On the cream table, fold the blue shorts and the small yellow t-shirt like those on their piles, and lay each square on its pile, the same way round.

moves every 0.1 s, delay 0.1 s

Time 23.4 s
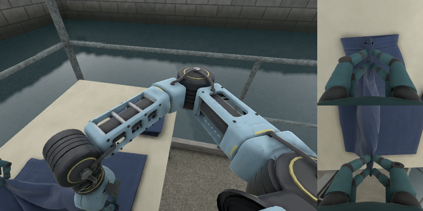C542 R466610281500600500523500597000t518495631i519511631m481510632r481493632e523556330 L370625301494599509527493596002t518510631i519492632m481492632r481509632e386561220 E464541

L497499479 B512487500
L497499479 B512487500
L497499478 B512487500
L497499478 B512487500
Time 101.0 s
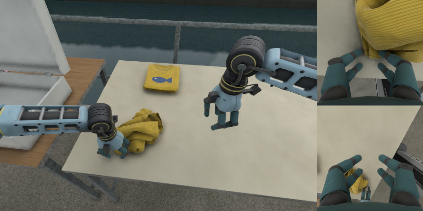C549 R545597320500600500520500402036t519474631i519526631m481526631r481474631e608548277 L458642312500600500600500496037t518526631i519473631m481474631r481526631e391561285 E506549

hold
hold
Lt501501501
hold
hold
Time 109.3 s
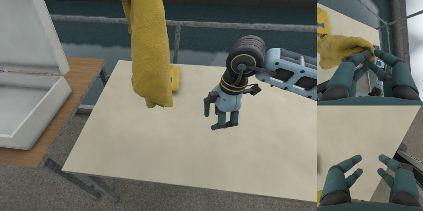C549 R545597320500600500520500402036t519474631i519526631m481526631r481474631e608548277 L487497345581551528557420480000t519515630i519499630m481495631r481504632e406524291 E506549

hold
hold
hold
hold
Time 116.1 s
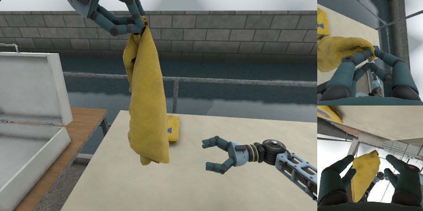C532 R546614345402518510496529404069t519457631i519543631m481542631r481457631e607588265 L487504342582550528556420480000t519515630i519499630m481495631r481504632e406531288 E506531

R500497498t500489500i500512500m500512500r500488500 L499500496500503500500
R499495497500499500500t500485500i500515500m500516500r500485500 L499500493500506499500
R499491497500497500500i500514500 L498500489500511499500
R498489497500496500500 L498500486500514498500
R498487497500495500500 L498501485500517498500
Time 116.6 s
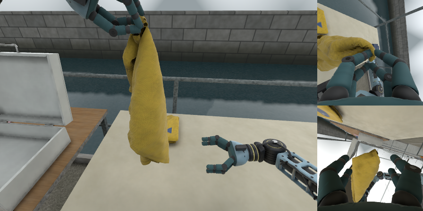C532 R545612345402518508497529404096t519443631i519556631m481556632r481444631e607587266 L487504340584550522554419475000t519515630i519499630m481495631r481504632e406532289 E506531

R497486496500495500500 L498502485500517498500
R498486496500495500500 L498502485500518498500
R498486496500495500500 L498501485500518498500i500528479
R498486496500495500500 L498501484500518498500
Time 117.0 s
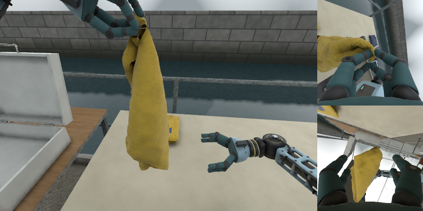C532 R545608344402518503502528404099t519442631i519558631m481558631r481443631e607586267 L487505336588548507547418467000t519515630i519499630m481495631r481504632e407534290 E506531

R498486496501495500500 L498501484500518499500
R498486496501495500500 L498501484500517499500e509500505
R498486496500495500500 L498501485499517498500
R497486496500495501500 L499501484499518498500
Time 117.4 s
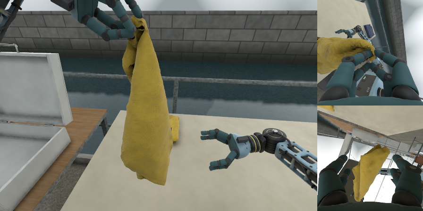C532 R544604343402518497508529405099t519442631i519558631m481558631r481443631e606584268 L486505331588546489538418458000t519515630i519499630m481495631r481504632e410535292 E506531

R497486496500495501500 L498502485500518498500
R497487496500495500500 L498502485500518498500
R498486496500495500500 L499501484500518498500
R498486496500495500500 L499501484500518499500
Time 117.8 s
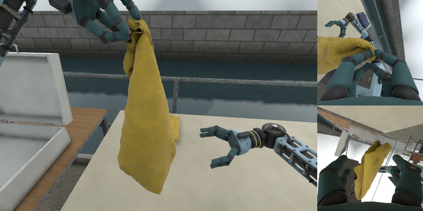C532 R544599342402517492513529405099t519442631i519558631m481558631r481443631e605583270 L486506325585544471527417452000t519515630i519499630m481495631r481504632e413536294 E506531

R498486496500495500500 L499501484500517499500
R498488496500496500500 L499501486500515499500
R498491497500496500500 L499501489500511499500
R498494497 L499500493500507499500
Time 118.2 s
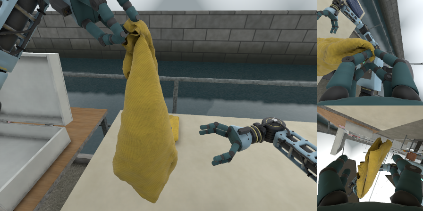C532 R543595341403518486519529406099t519442631i519558631m481558631r481443631e604580272 L485506320577543453514416447000t519515630i519499630m481495631r481504632e418536297 E506531

L499500496
hold
hold
hold
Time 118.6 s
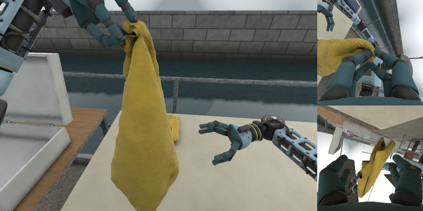C532 R543594340403517484521528406099t519442631i519558631m481558631r481443631e604580273 L485506319575542450512416447000t519515630i519499630m481495631r481504632e419536297 E506531

hold
hold
hold
hold
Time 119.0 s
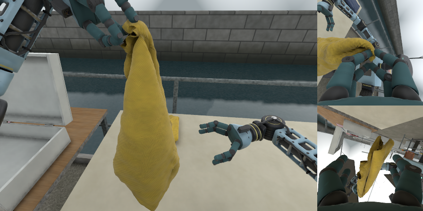C532 R543594341403517484521529406099t519442631i519558631m481558631r481443631e604580273 L485506319575543450512416447000t519515630i519499630m481495631r481504632e419536297 E506531

hold
hold
hold
hold
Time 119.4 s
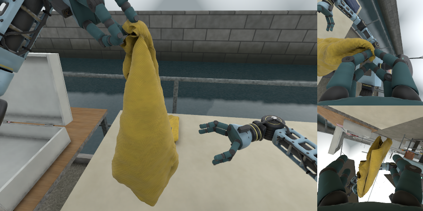C532 R543594341403517484521529406099t519442631i519558631m481558631r481443631e604580273 L485506319575543450512416447000t519515630i519499630m481495631r481504632e419536297 E506531

hold
hold
hold
hold
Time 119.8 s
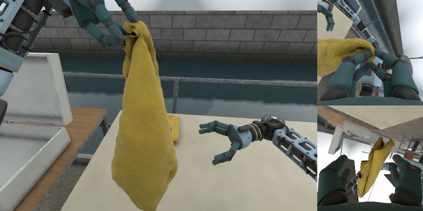C532 R543594341403517484521529406099t519442631i519558631m481558631r481443631e604580273 L485506319575543450512416447000t519515630i519499630m481495631r481504632e419536297 E506531

hold
hold
hold
hold
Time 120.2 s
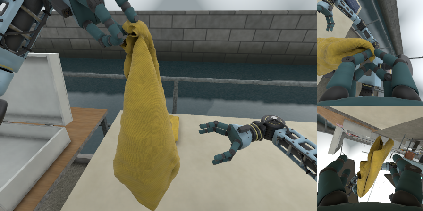C532 R543594341403517484521529406099t519442631i519558631m481558631r481443631e604580273 L485506319575543450512416447000t519515630i519499630m481495631r481504632e419536297 E506531

hold
hold
hold
hold
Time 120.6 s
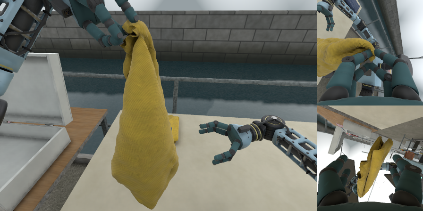C532 R543594341403517484521529406099t519442631i519558631m481558631r481443631e604580273 L485506319575543450512416447000t519515630i519499630m481495631r481504632e419536297 E506531

hold
hold
hold
hold
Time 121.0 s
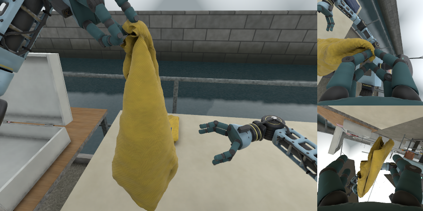C532 R543594341403517484521529406099t519442631i519558631m481558631r481443631e604580273 L485506319575543450512416447000t519515630i519499630m481495631r481504632e419536297 E506531

hold
hold
hold
hold
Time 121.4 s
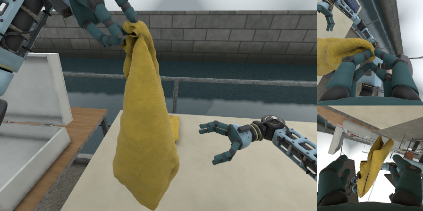C532 R543594341403517484521529406099t519442631i519558631m481558631r481443631e604580273 L485506319575543450512416447000t519515630i519499630m481495631r481504632e419536297 E506531

hold
hold
hold
hold
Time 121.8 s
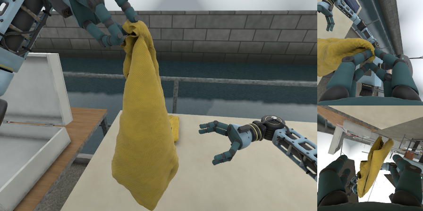C532 R543594341403517484521529406099t519442631i519558631m481558631r481443631e604580273 L485506319575543450512416447000t519515630i519499630m481495631r481504632e419536297 E506531

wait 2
E501505
E505523
E510545
E512556
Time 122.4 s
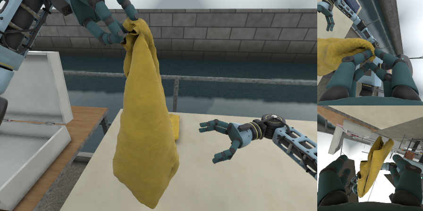C533 R543593340403517484520529406099t519442631i519558631m481558631r481443631e604580272 L485506319575543449512416447000t519515630i519499630m481495631r481504632e419536297 E506533

E510546
hold
hold
hold
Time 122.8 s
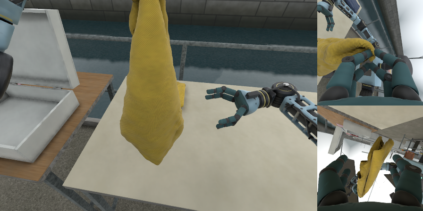C544 R548589340402517489516529406099t519442631i519558631m481558631r481443631e606575270 L489501321573543446509416446000t519515630i519499630m481495631r481504632e422531303 E508544

hold
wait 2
R498504494499500501500t500504500i500497500m500497500r500504500 L499498498
R496509488497499501500t500513500i500489500m500489500r500512500e504501495 L500496498
R493515480494499503500i500489500r500512500e507506489 L500493498
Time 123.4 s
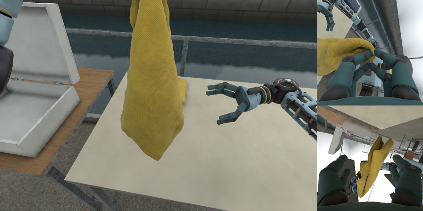C545 R548589340402517489516528405096t519444631i519557631m481557631r481444631e607576268 L490501322573542446509416446000t520515630i519499630m481495631r481504632e423531303 E509545

R491519474492498503500t500512500i500489500m500489500r500512500 L500491498
R490521471491498504500t500512500i500489500m500489500r500512500 L499491498
R489521470491497504500t500506500i500489500m500489500r500510500 L499491498
R488519472491497504500t500505500i500491500m500490500r500505500 L499491498
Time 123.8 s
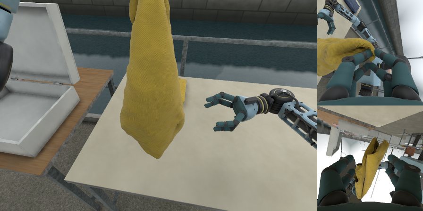C545 R546594333402513486516521404071t519458631i519545631m481546631r481456631e609578265 L490499321573543446509416446000t520515630i519499630m481495631r481504632e424529303 E509545

R488517473490497504500t500503500i500496500m500496500r500504500 L500491498
R488514473491497504500t500502500r500502500 L500492499
R487512474491497504500t500506500i500493499m500493499r500509499 L500493499
R485510475493498503500t500501500i500499500m500500499r500501500 L499493498
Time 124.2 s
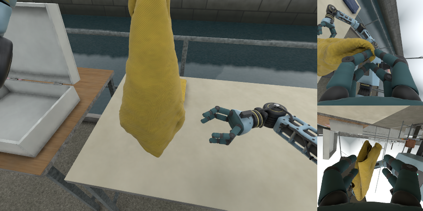C545 R542601324402506482519511402058t519463631i519538631m481538632r481463631e611581260 L490496321573543446509416446000t520515630i519499630m481495631r481504632e426526302 E509545

R482508477495498503500i500499500m500499500 L499494498
R478506480497498502500t500498500 L499494498
R474506481497498502500 L499495498
R470506484497499502500 L499495499
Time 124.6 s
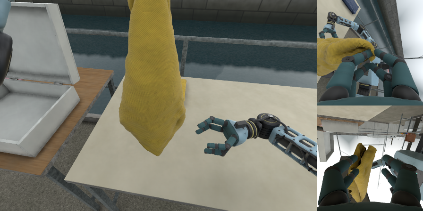C545 R536604316402501479521505402055t519465631i519536631m481536631r481465631e612584256 L490494322573543446509416446000t520515630i519499630m481495631r481504632e428525302 E509545

R466505485497499502500 L499495498
R463503487497499502500 L500495498
R462502488497499502500 L500496498
R466501490498499501500 L500497499
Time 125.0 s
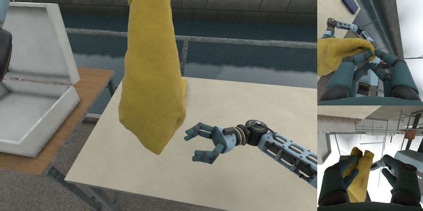C545 R525606311402498478522502402055t519464631i519536631m481536631r481464631e610587256 L490492322573543446509416446000t520515630i519499630m481495631r481504632e429523301 E509545

R473501493498499501500 L499497499
R484501495
hold
R498500498
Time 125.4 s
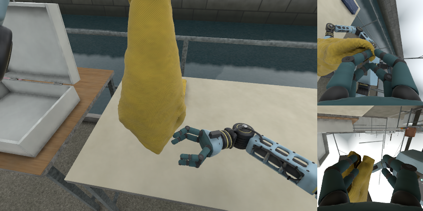C545 R516606309403496477523500403055t519464631i519536631m481536631r481464631e607590257 L490491322573542446509416446000t520515630i519499630m481495631r481504632e430522301 E509545

R500499499
hold
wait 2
R497499499t500497500i500503500m500503500r500497500
R493498499500499500500
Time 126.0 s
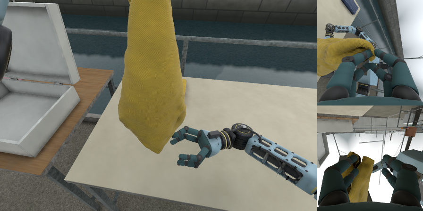C545 R515606309403496477523500403055t519464631i519536631m481536631r481464631e607590257 L490491322573543446509416446000t520515630i519499630m481495631r481504632e430522301 E509545

R487497499500498500500
R484497499500497500500
R481497499
R481496499501497500500
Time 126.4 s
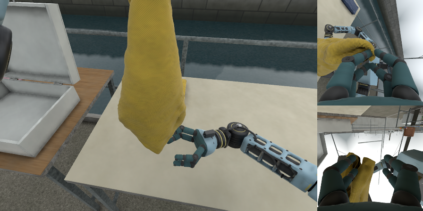C545 R511605309403496474526500403061t519461631i519538631m481539631r481461631e605590259 L490491322573543446509416446000t520515630i519499630m481495631r481504632e430522301 E509545

R480496499501497500500
R481496499
R484497499500498500500
R488497499
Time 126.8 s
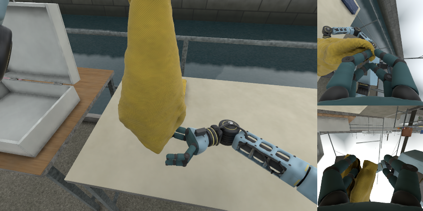C545 R504604308404496471529500404061t519461631i519538631m481539631r481461631e601591263 L490491322573543446509416446000t520515630i519499630m481495631r481504632e430522301 E509545

R493498499
hold
hold
hold
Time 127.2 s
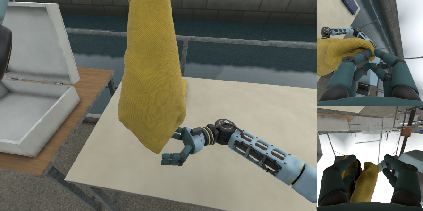C545 R502604308404496471529500404061t519461631i519538631m481539631r481461631e600592264 L490491322573542446509416446000t520515630i519499630m481495631r481504632e430522301 E509545

hold
hold
R500500499500499500500
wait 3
R498498497t500505500i500495500m500495500r500505500
R496497496
